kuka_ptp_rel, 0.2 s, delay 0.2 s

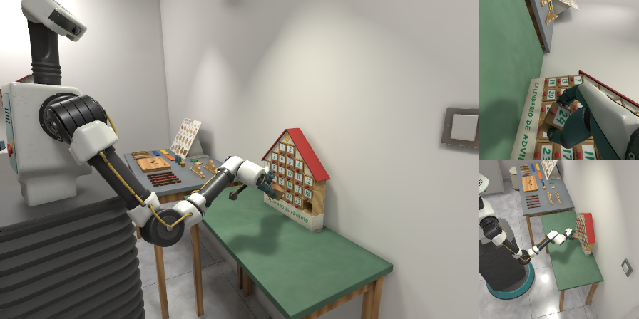R joints 23 20 98 43 -52 -70, 637 -295 133, 70 -21 -68, 49 84 25, 40, tips 15 18 124, 24 74 126, 6 73 125, -10 43 56, -22 41 51. Torso joints 284. Base. Camera -150 -897 506, 69 68 -24, 70 -71 -2

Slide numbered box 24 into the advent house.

PTP_REL {A1 -1.49, A2 2.90, A3 -4.54, A4 4.68, A5 6.56, A6 -11.74}
GRIP(25.5)
